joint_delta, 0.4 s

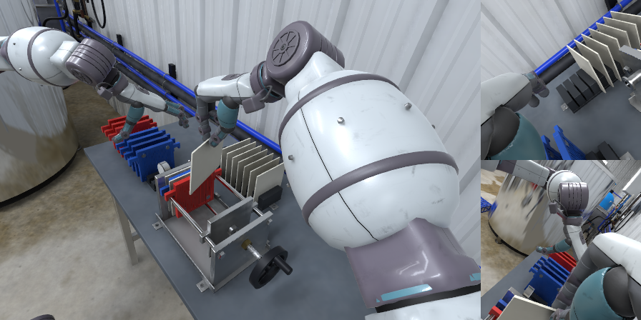R joints 132 53 -74 112 131 -67 -39, 609 -67 315, -1 23 -97, -14 96 23, 0, tips 22 48 153, 25 66 155, 9 56 79. L joints 127 70 -81 137 65 -78 62, 609 218 169, 1 0 -100, -99 14 -1, 119, tips 22 44 131, 30 -160 130, 5 -156 134. Torso joints 277. Base. Camera 323 -443 605, 57 57 -59, 74 -66 9

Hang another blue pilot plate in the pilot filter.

R465511496520483540492500t501512496i502488496m500500500 L474504490506465516515500t500489510i500510510m500509509 T501 B500500500
